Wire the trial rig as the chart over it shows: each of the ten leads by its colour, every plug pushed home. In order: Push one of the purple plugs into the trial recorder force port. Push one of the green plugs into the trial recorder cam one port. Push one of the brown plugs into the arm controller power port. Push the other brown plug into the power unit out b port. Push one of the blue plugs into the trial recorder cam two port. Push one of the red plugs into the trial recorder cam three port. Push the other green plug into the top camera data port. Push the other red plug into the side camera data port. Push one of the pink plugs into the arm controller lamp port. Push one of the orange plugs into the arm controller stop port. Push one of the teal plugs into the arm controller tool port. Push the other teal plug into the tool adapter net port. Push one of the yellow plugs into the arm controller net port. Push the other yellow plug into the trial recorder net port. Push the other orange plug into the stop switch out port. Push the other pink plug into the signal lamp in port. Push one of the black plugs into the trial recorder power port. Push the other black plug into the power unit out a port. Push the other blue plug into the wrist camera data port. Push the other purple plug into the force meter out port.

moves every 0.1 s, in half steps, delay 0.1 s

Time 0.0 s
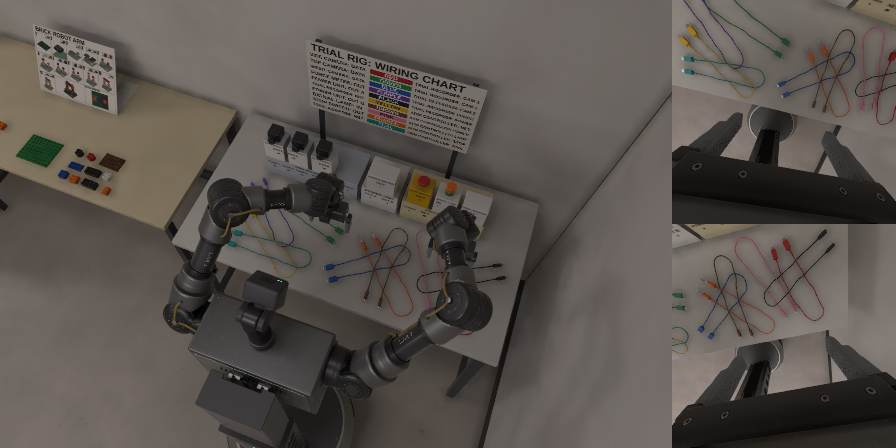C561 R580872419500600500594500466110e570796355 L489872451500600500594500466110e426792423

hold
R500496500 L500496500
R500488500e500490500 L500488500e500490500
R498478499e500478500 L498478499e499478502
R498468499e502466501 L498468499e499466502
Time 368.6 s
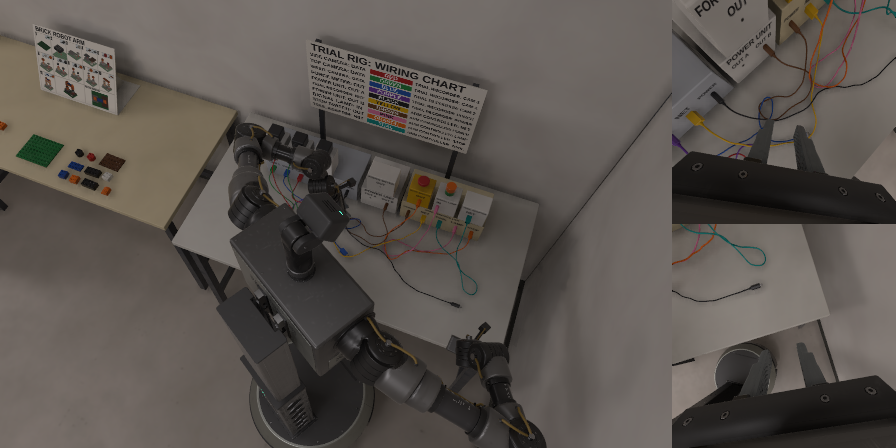C561 R595916361518593533588500453036e598833280 L507922489539592506517500401029e427851517

B500500446
R499500502 B500500454
L498500504 B500500462
B500500470
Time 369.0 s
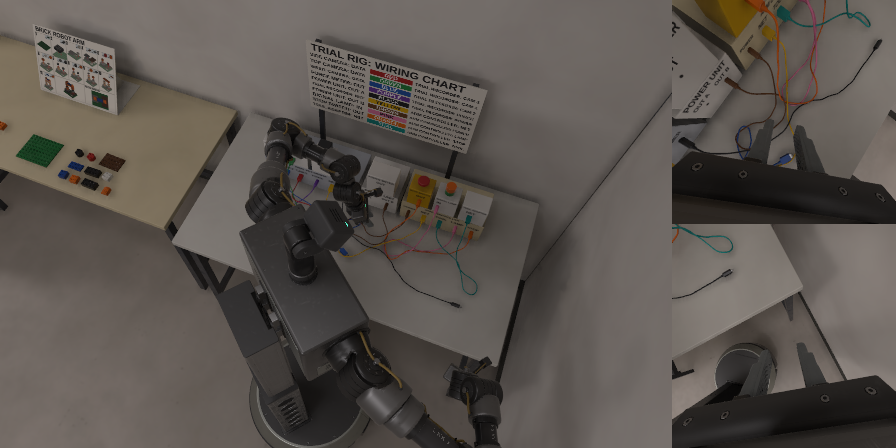C561 R592916337523593530578500438036e578833256 L528922479539592499498500400029e457851522

B500500479
R501500503 L497500501 B500500489
hold
hold
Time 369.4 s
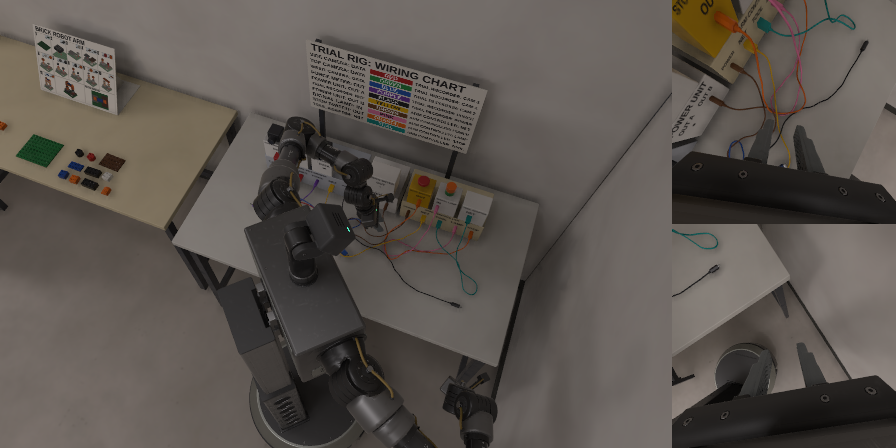C561 R590916331525593528575500434036e573833251 L534922476539592497493500400029e463851522

hold
hold
hold
L521502482501502498500
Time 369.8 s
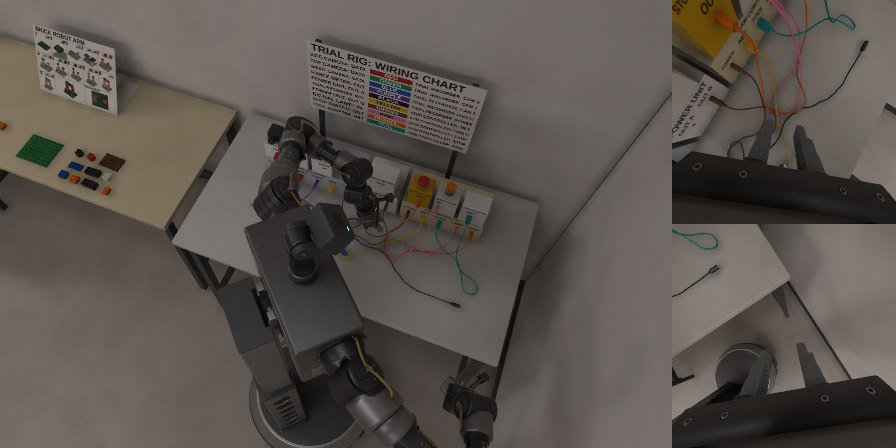C561 R590916331525593528575500434036e573833251 L534922476539592497493500400029e463851522

L542506464501506498500
L564510450501508498500
L574512444499508497500
L579514438500510496500
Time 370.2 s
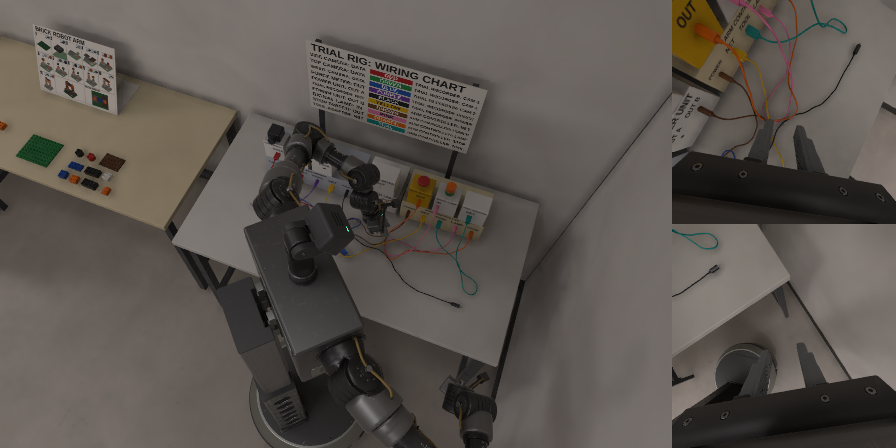C561 R590916331525593528575500434036e573833251 L541923470540591496490500401029e472855519

L581514435500510496500
L582514433500508496500
L583516431499508497500
L585518432499510497500
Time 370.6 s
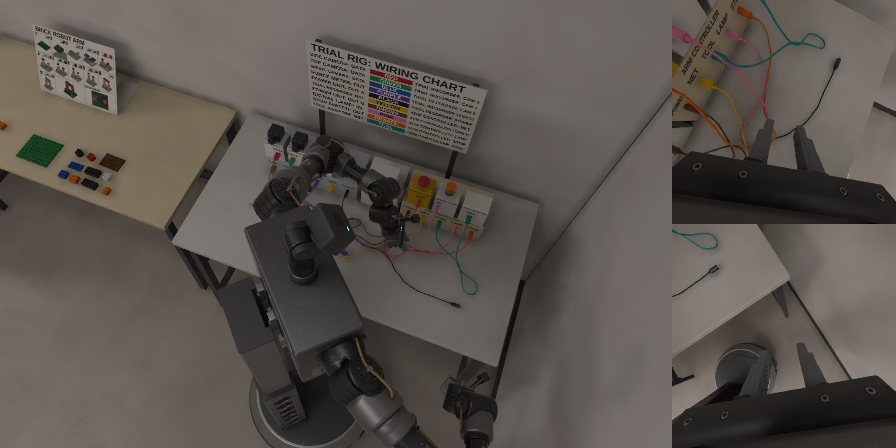C561 R590916331525593528575500434036e573833251 L558926457542590493483500401029e488862509

L585520432498510495500e570518443
L585524432498508495500e566514442
L585528432500508496500
L582536433500508496500
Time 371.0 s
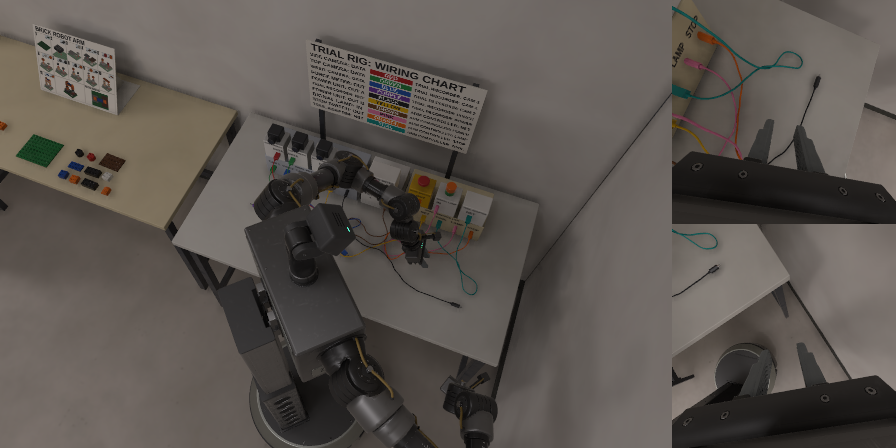C561 R590916331525593528575500434036e573833251 L577931441544589489476500403029e506867494

L580548432498510495500
L576556436498510495500
L569558440498508495500
L557558445500508496500
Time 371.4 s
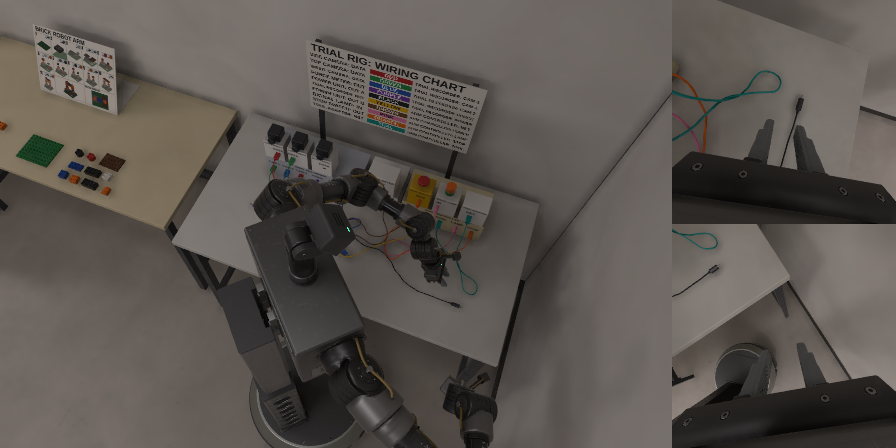C561 R590916331525593528575500434036e573833251 L592940429545588486470500405029e514870482

L546554454500508496500
L528544465499508497500
L515532476499504497500
L506518489499502497500
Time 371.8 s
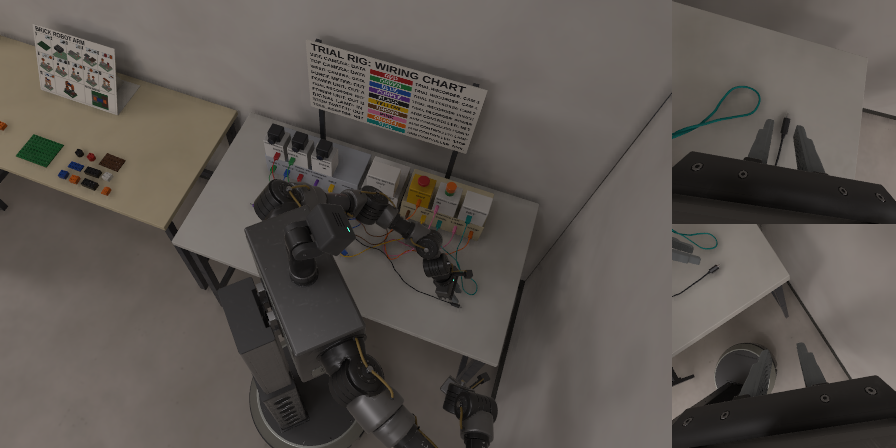C561 R590916331525593528575500434036e573833251 L602951419546587483465500406029e521873468

hold
L499500502
hold
hold
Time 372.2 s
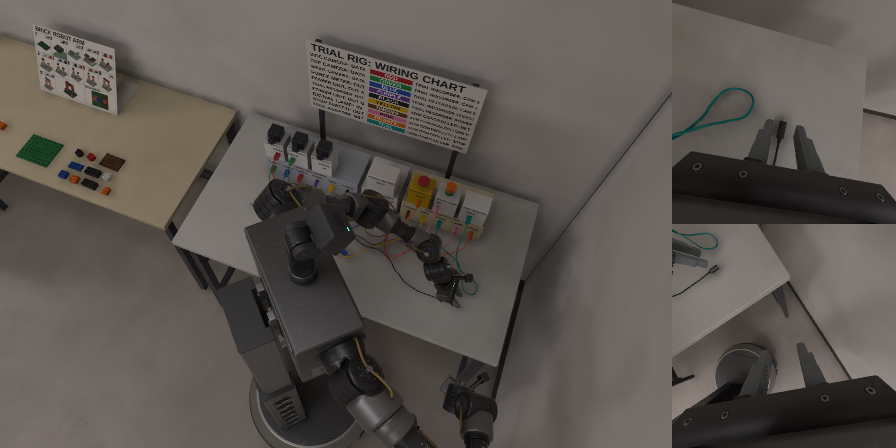C561 R590916331525593528575500434036e573833251 L603953417547587482464500407029e521873466

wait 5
L498500499
hold
hold
hold
L498524499
L498546499e502508476
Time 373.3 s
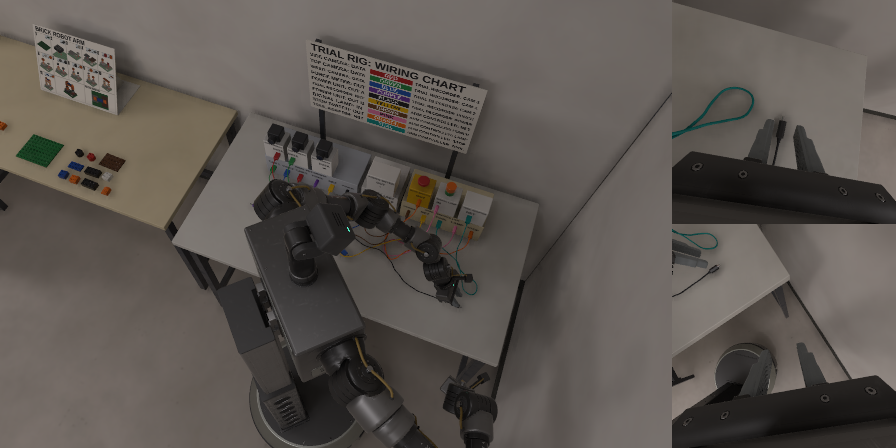C561 R590916331525593528575500434036e573833251 L602953417547587482464500407029e521873466

L496552498500502500500e503510474
L501536498
L500522500
L499510502
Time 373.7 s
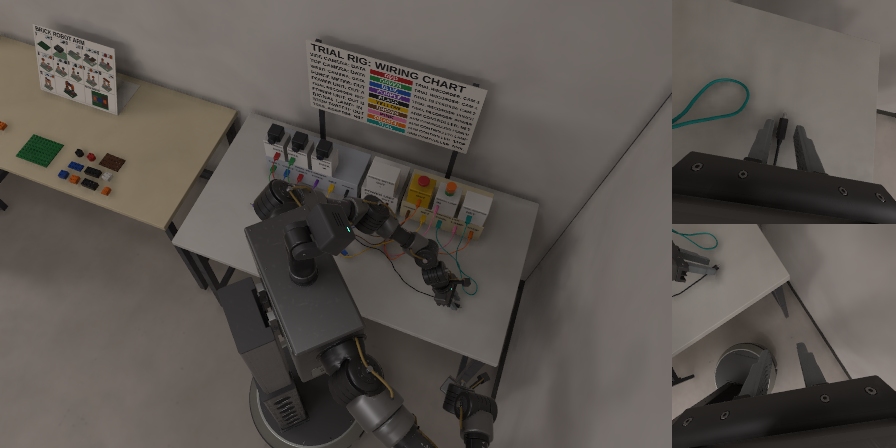C561 R590916331525593528575500434036e573833251 L602962417546587482463500407029e521875461

hold
hold
L500500500500500500471
hold
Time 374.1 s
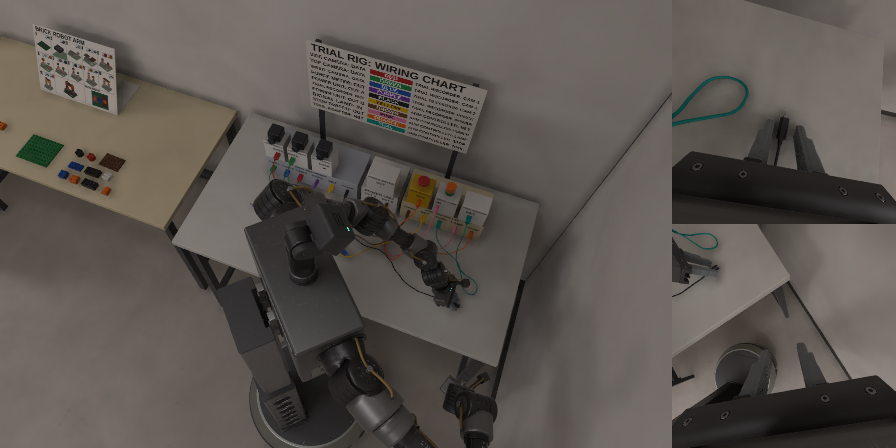C561 R590916331525593528575500434036e573833251 L602963417547587482463500407029e521876460

hold
hold
L499496502
L498478508499496497500
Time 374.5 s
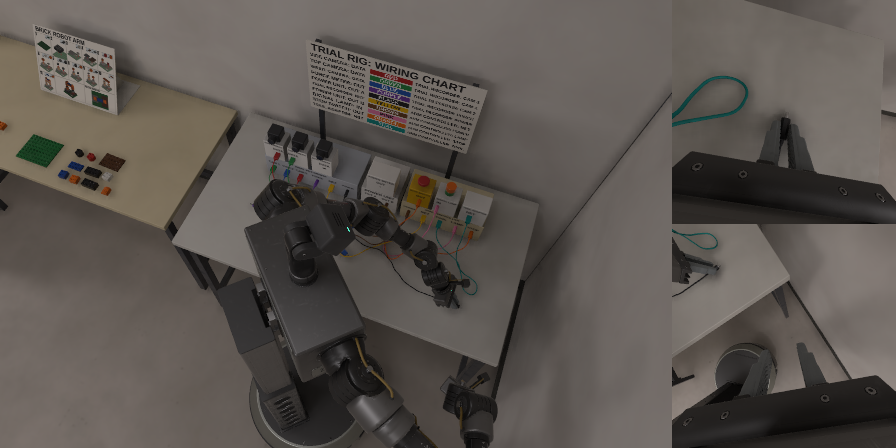C561 R590916331525593528575500434036e573833251 L602964417547587482463500407012e521876460

L495454518498490492500
L483434532495480488500
L471426541494474485500
L458422552495470484500e438504585
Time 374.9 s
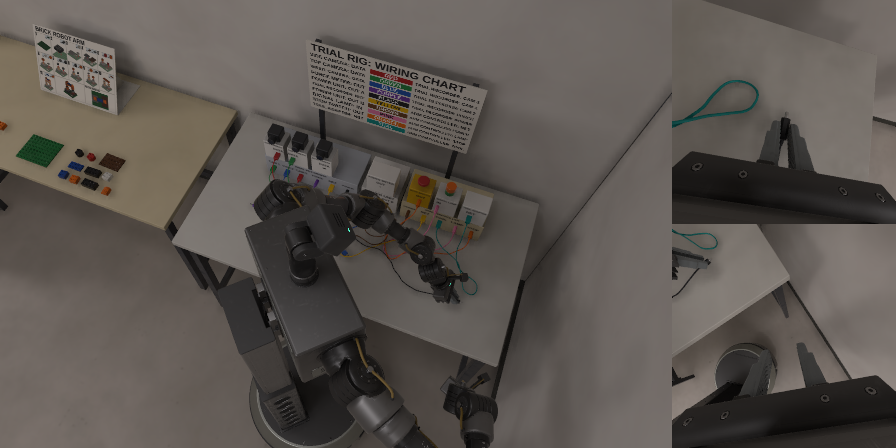C561 R590916331525593528575500434036e573833251 L601955420552584484470500405012e517876469

L448422558497468485500e435500581
L441426561498466487500e433498573
L435432565499466490500e433500564
L433448568500466491500e434500555
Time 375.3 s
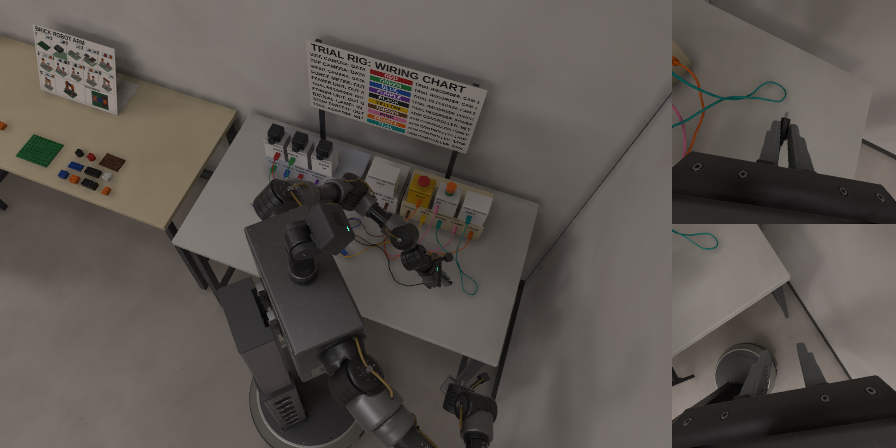C561 R590916331525593528575500434036e573833251 L591939431562578495492500400012e503877486

L429466571501464494500e435500549
L428480570500464496500
L428488570502464496500
L428494570501464498500
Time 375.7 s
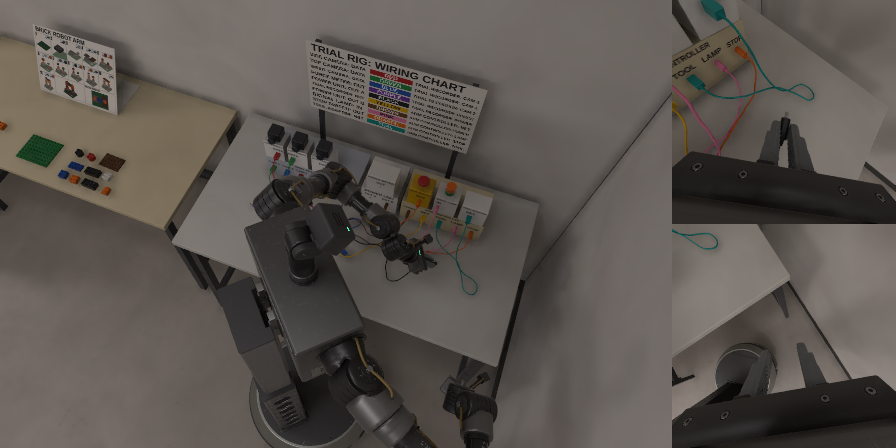C561 R590916331525593528575500434036e573833251 L577931445565575510516500401012e490876496

L425496571500464500500
L425498571499464502500
L425500571500464504500
L423504570499464506500
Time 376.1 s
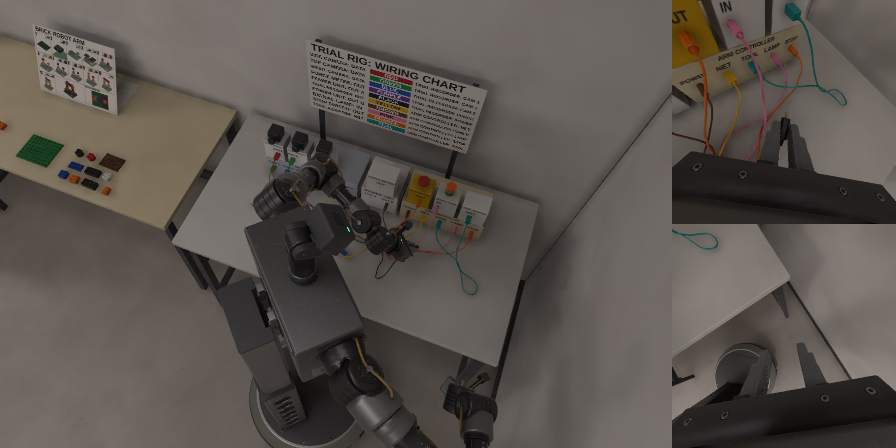C561 R590916331525593528575500434036e573833251 L559930462560575528543500410012e475874505

L426504569497464505500
L425506571497466505500
L424510572497466505500
L428516573494466506500
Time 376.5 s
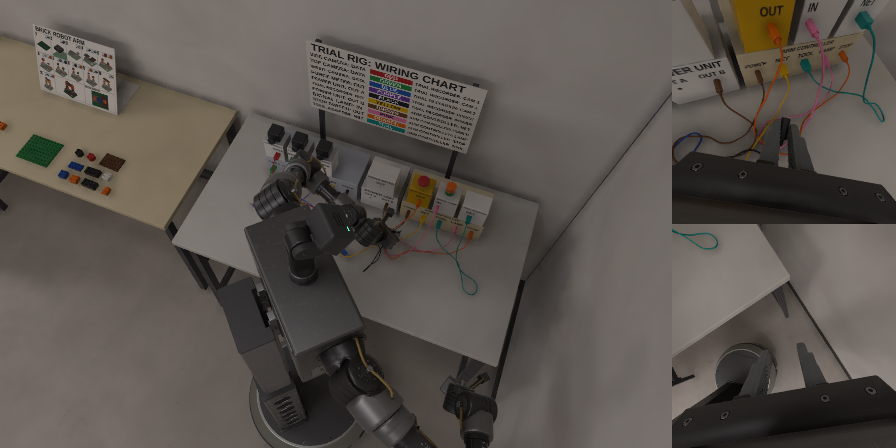C561 R590916331525593528575500434036e573833251 L544931476548578540564500423012e459875506

L432522575494466506500
L435538581492466507500
L448548588493466505500
L449562589492464507500
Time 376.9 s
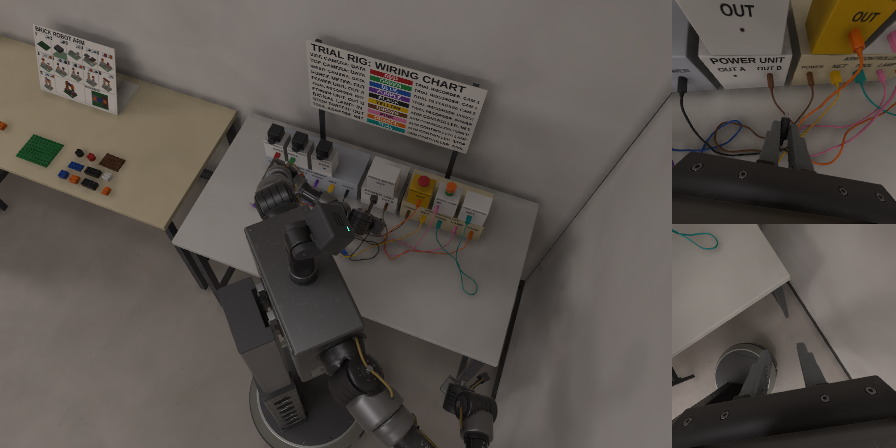C561 R590916331525593528575500434036e573833251 L532936490536582545579499438012e443882499

L464558587495468504500e474540431
L477550579494472503500e497536439
L492536569494478503500
L503520549496486503500
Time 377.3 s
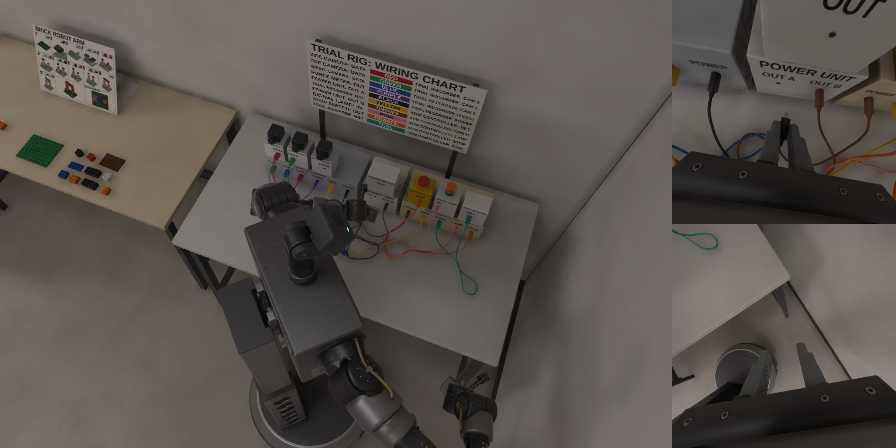C561 R590916331525593528575500434036e573833251 L523948509521586547592500460012e435895478

L508508532
L507500517
hold
hold
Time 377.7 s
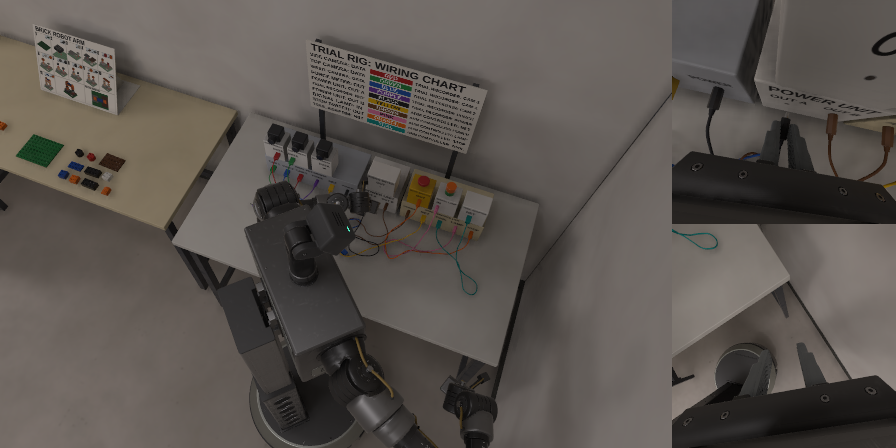C561 R590916331525593528575500434036e573833251 L524950515518586547593500464012e438896477

hold
L503498499
hold
hold
hold
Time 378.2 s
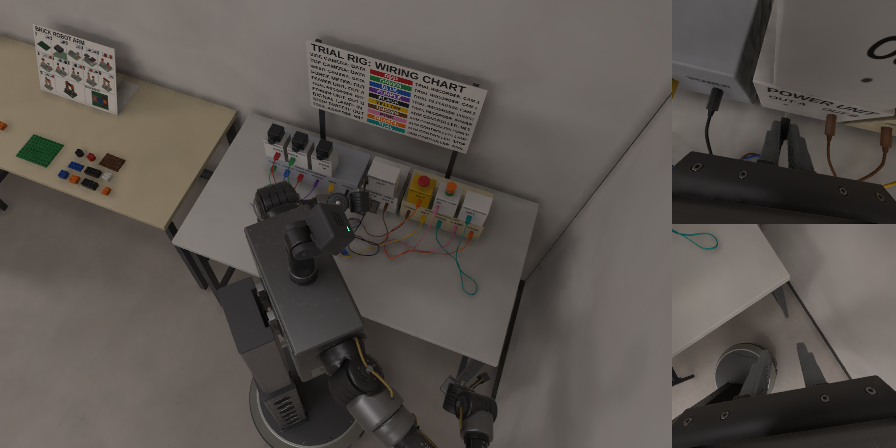C561 R590916331525593528575500434036e573833251 L524950515518586547593500464012e438896478

L496500507
L495500513
L499502515
L503500515
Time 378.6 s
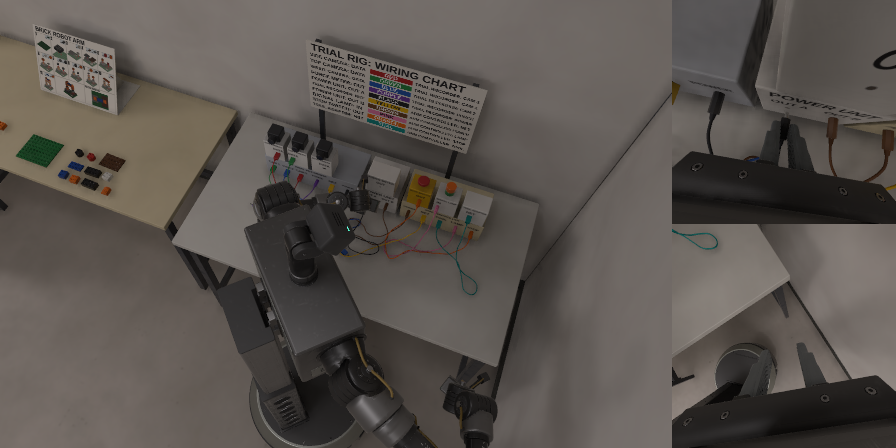C561 R590916331525593528575500434036e573833251 L524950517518586547593500463012e438896477

L507500517
L507500517
L508500523
L509500525
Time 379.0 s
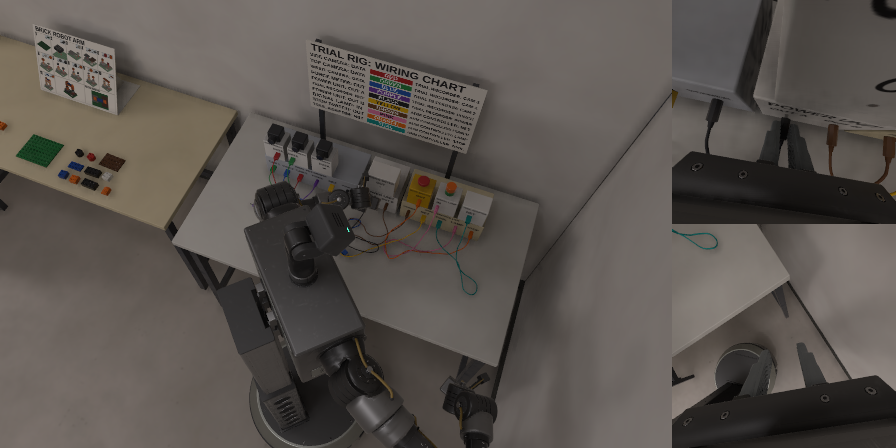C561 R590916331525593528575500434036e573833251 L525950519518587546593500463012e439897476

L507500524
hold
hold
hold
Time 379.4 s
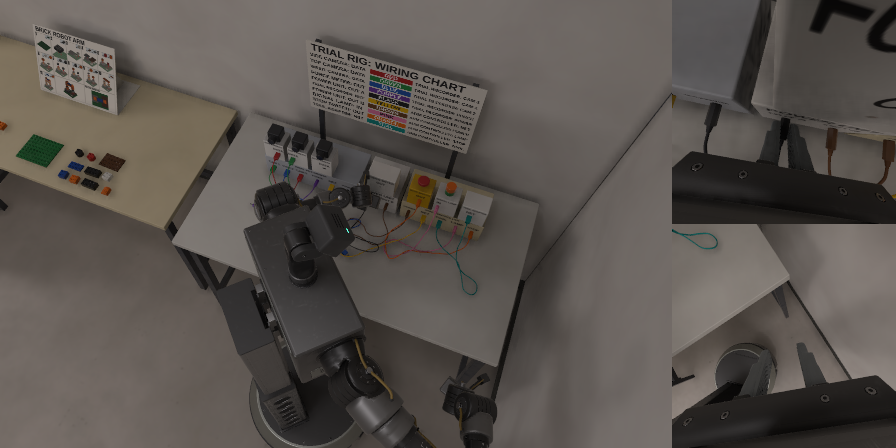C561 R590916330525593528575500434036e573833251 L525950520518587545593500463012e441898474

L501500507
L496500498
L496500495
L496500495500500500500
hold
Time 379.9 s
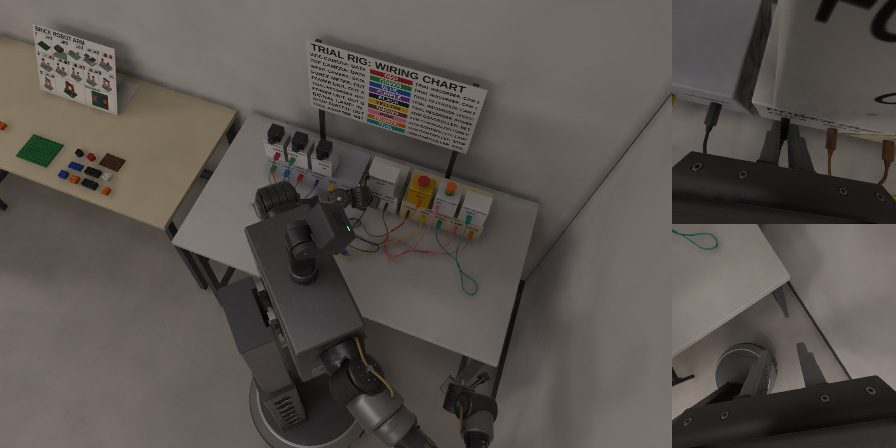C561 R590916331525593528575500434036e573833251 L525950520519586547593500463012e439897476

hold
hold
L496500495499500502514
L496500495499500502513
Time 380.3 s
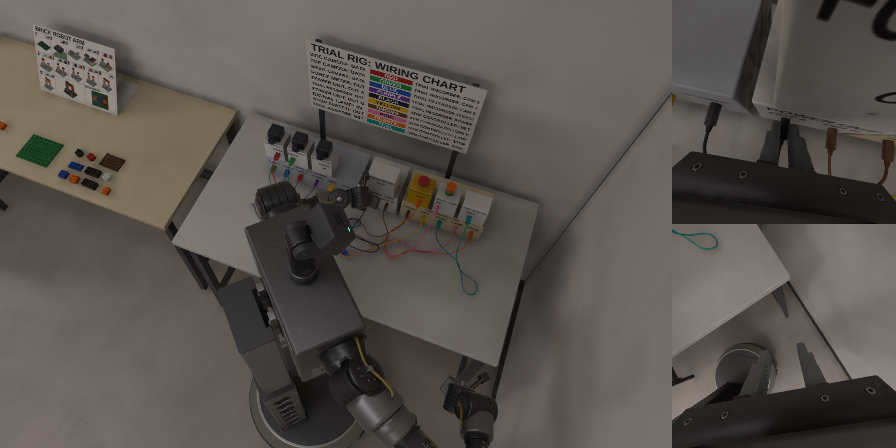C561 R590916331525593528575500434036e573833251 L525950520519586547593500463012e439897476

hold
hold
hold
L502500501
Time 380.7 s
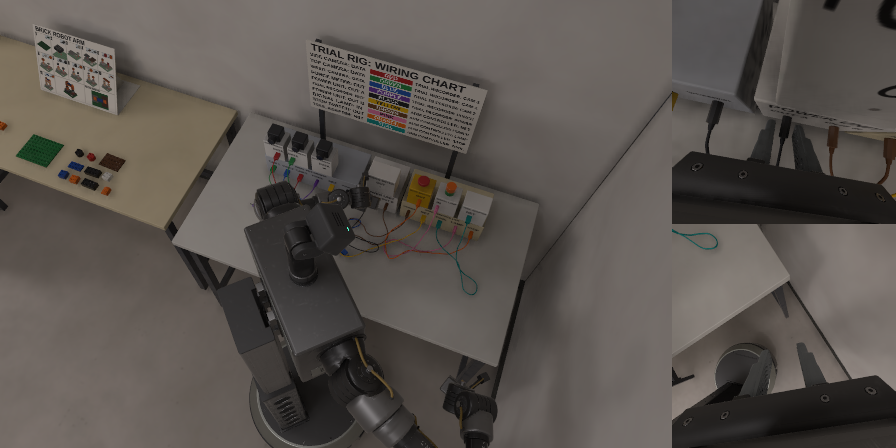C561 R590916331525593528575500434036e573833251 L525950519518587547593500463025e439897476

L498490492501500498500
L490472476501502498500
L483456464505508498500
L481448455512520495500
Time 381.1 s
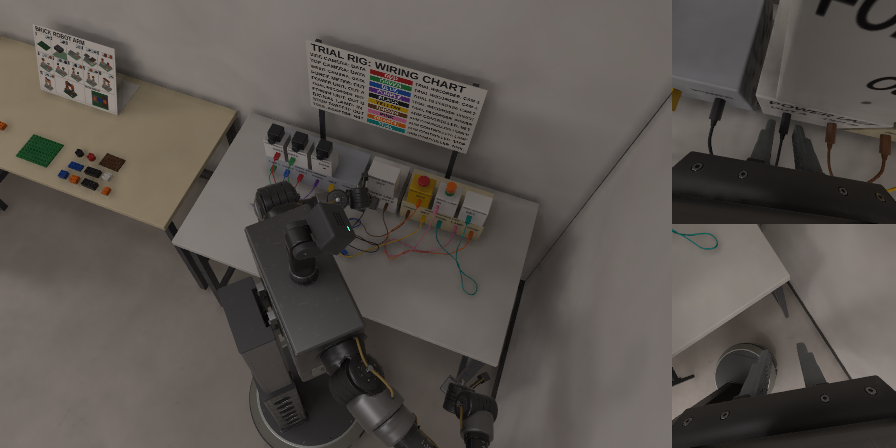C561 R590916331525593528575500434036e573833251 L524946516519586547593500462025e435896477

L482454454515530493503
L485468457513534493500
L488480464510536494500
L490490467508536493500e484426575
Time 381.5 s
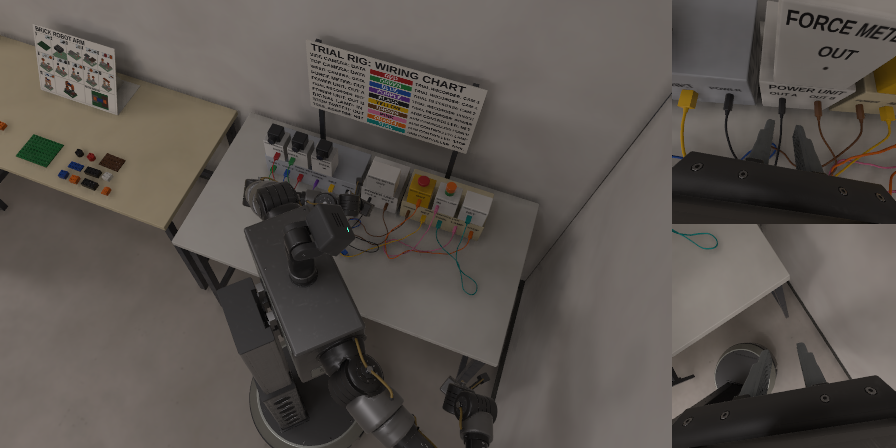C561 R590916331525593528575500434036e573833251 L520938508531581550585500447028e427884491

L489492469507536492500e484440555
L487494470506536494500e477454533
L489496471505538496500
L490498472505538496500
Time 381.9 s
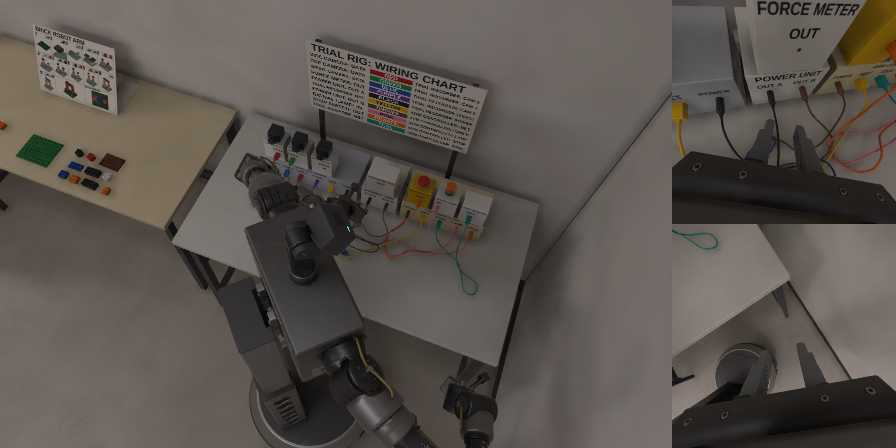C561 R590916331525593528575500434036e573833251 L518936502547577544568500427028e423872503

L490500472502538496503
L489500474501538498500
L489500474501538498500
L489500471500538500500
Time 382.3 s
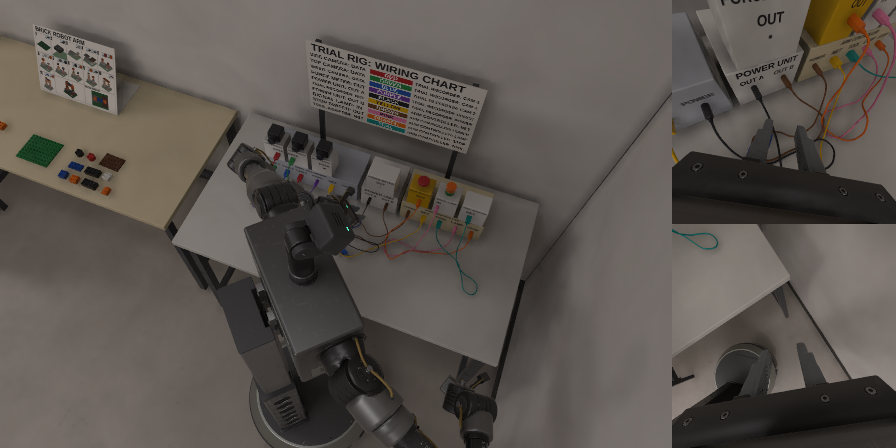C561 R590916331525593528575500434036e573833251 L516936496559575531547500412031e419864507

L487500470499538502500
L489500471499538502500
L489502471498536504500
L486502472497538505500
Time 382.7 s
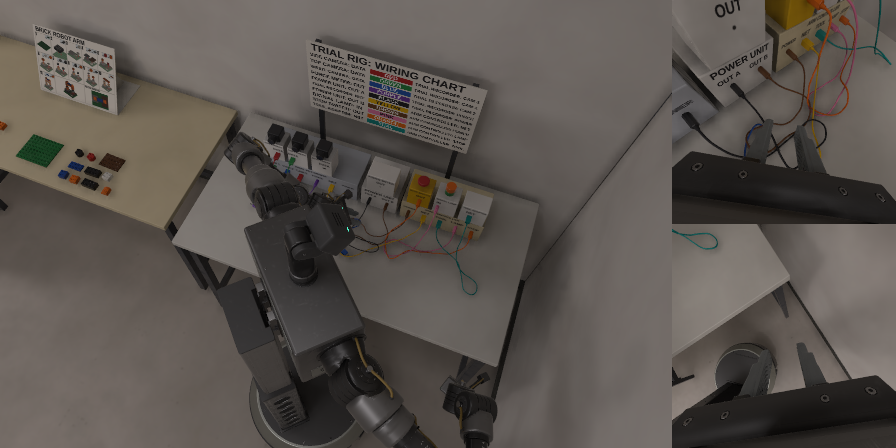C561 R590916331525593528575500434036e573833251 L514936490565575515521501402031e418856511

L484502471499538506503
L483502473499536506500
L483504473501536507500
L483506473501538507500
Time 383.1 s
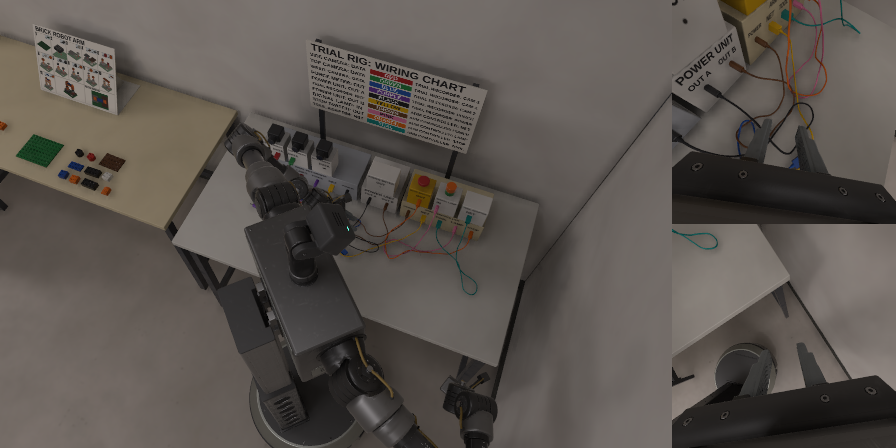C561 R590916331525593528575500434036e573833251 L510937484563577497495500400034e419850515

L483510473501536510500
L483516473501536510500
L485524473502536508500
L482536474502536508500
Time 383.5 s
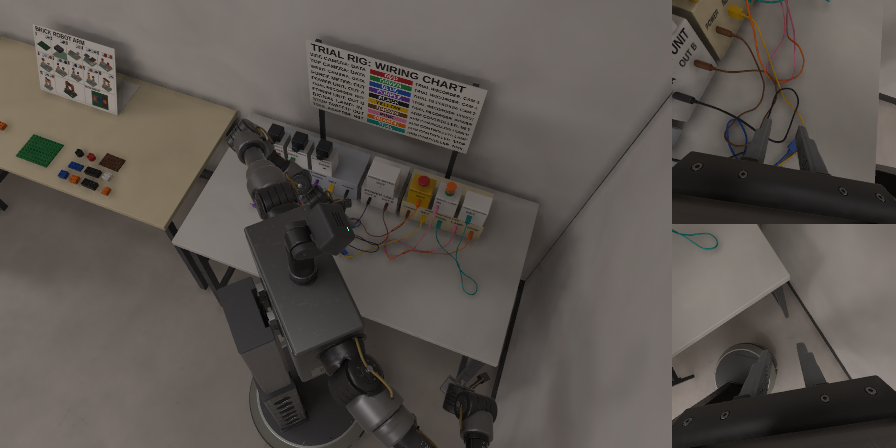C561 R590916331525593528575500434036e573833251 L507939479556581483470500405034e421848517

L482546474504536509500
L483550477506538510500
L486546479504532509500
L489538483503522506500
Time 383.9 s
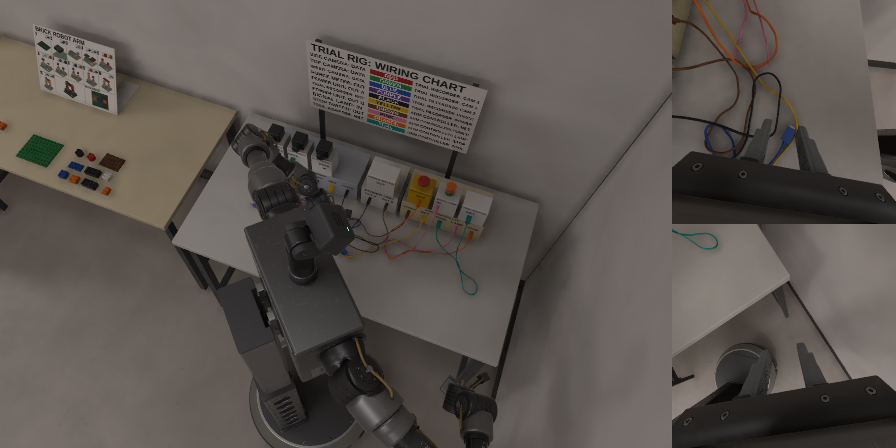C561 R590916331525593528575500434036e573833251 L503947474545585472446501416034e425853516

L491524488503512504500
L494512494
hold
hold
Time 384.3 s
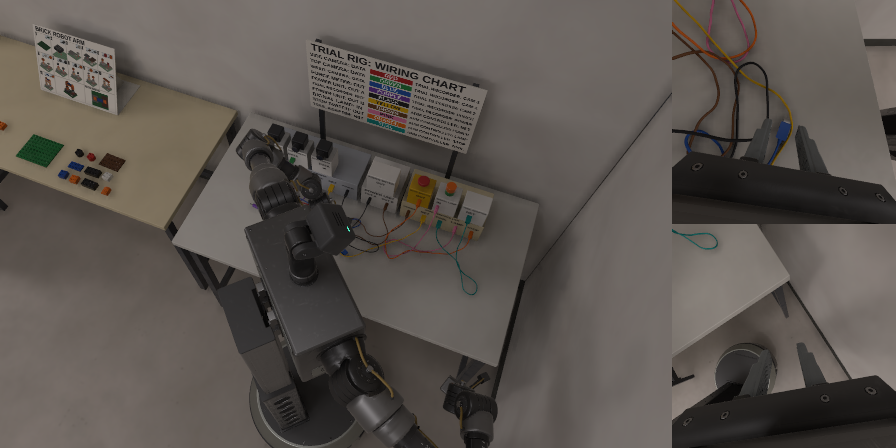C561 R590916331525593528575500434036e573833251 L502953471539587469437500422034e427857514

hold
hold
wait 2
L496516498500512500490
L495534497500522500500
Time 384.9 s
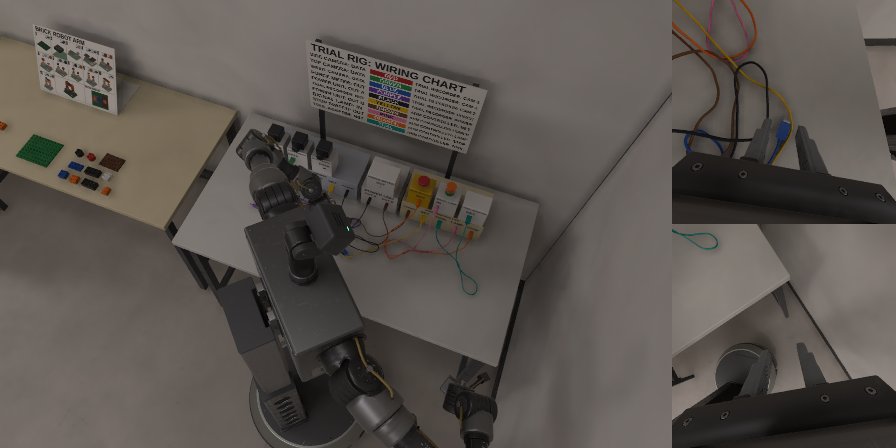C561 R590916331525593528575500434036e573833251 L501953471539587468437500423034e428858514

L497546496500522500500
L498548499500516500500
L498534499
L498516499
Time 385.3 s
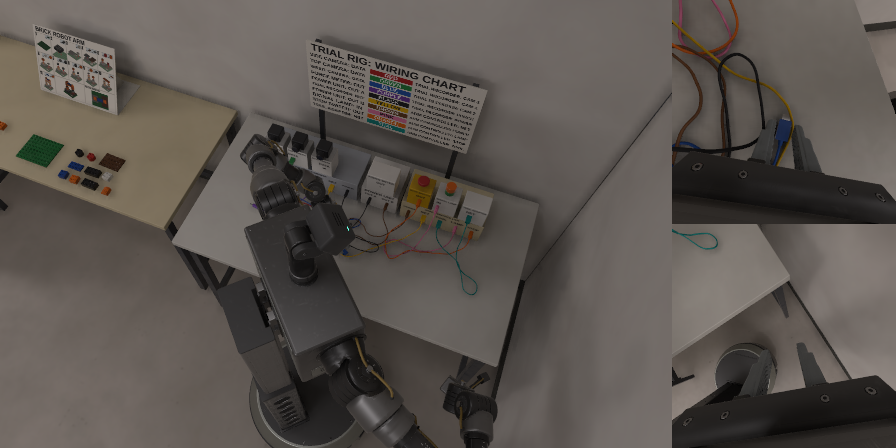C561 R590916331525593528575500434036e573833251 L501961471534587464427500432024e430863512

hold
L500502500
L500500500500500500476
hold
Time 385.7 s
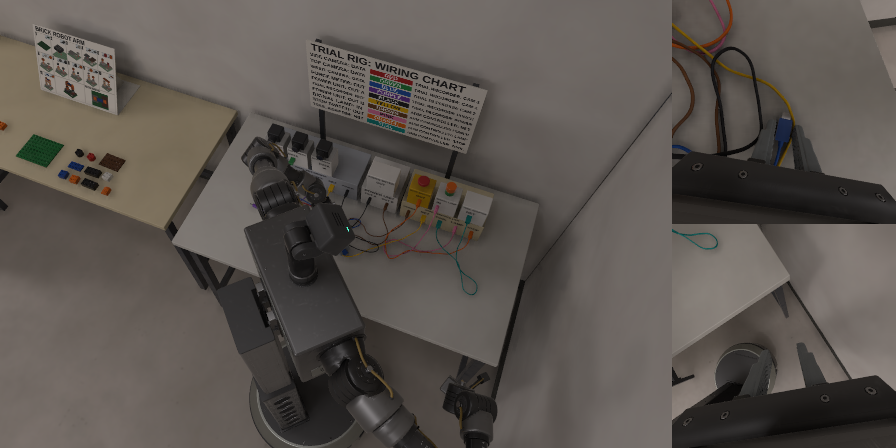C561 R590916331525593528575500434036e573833251 L501963470534587463427500432024e431864512

hold
hold
L499496502
L496478507500494500500
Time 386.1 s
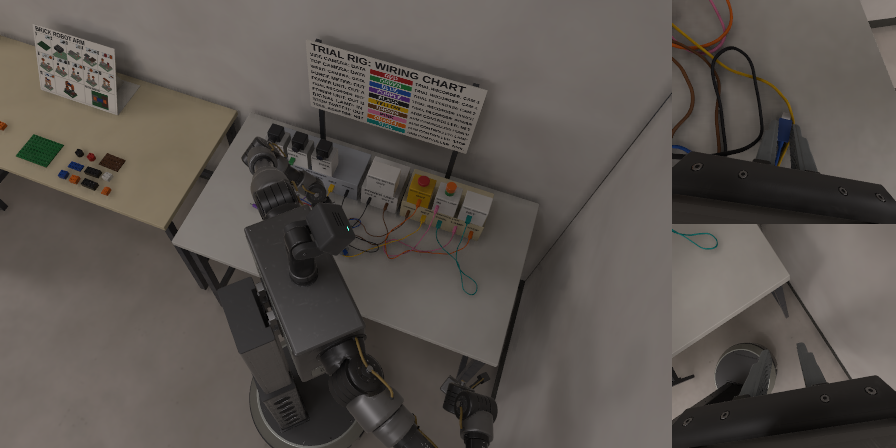C561 R590916331525593528575500434036e573833251 L501963470534587463426500432017e431864512

L492456514500486500500
L489438519500476500500
L489434521500468500500
L492454514500476500500
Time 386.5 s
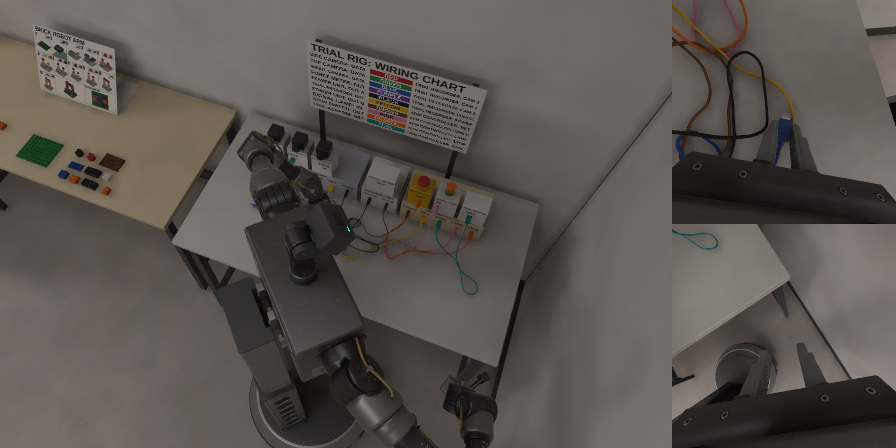C561 R590916331525593528575500434036e573833251 L499956473537587467433500426017e427858514

L498482504
hold
L502500501
hold
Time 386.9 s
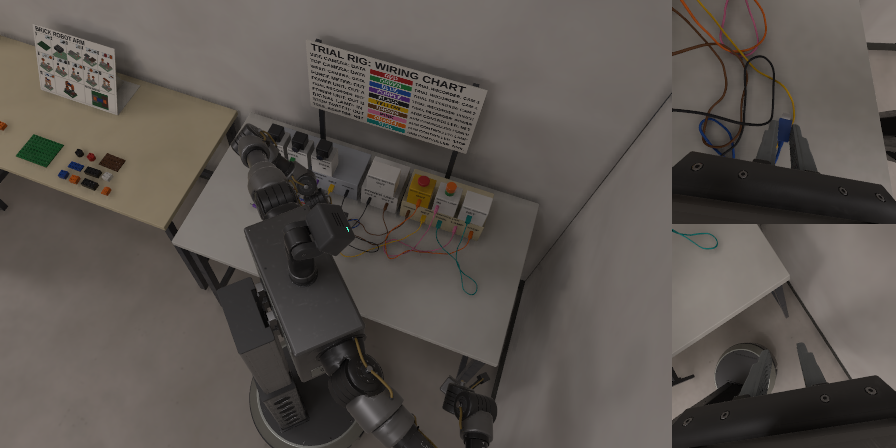C561 R590916331525593528575500434036e573833251 L498950475540587471441500419017e424852516

hold
L492468511500484500500
L486438522500468500500
L482428529500460500500
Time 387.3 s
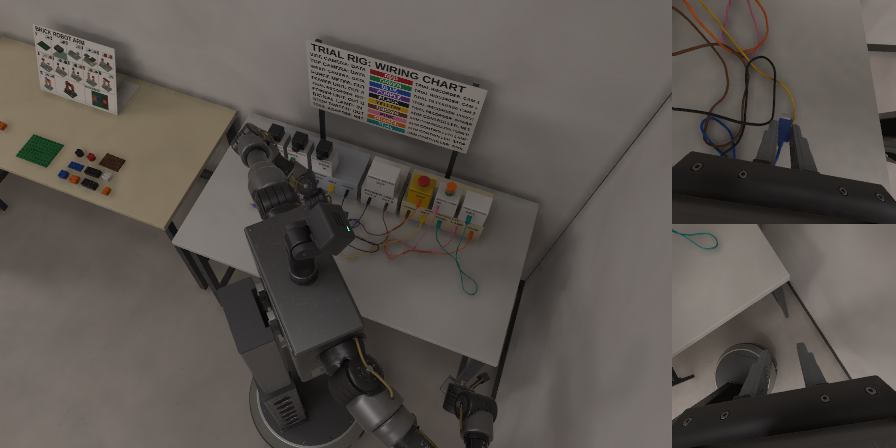C561 R590916331525593528575500434036e573833251 L498948475541587472445500417017e423850517

L482434529499460497500
L482448529499460497500
L481462531500458500500
L481476531500458500500
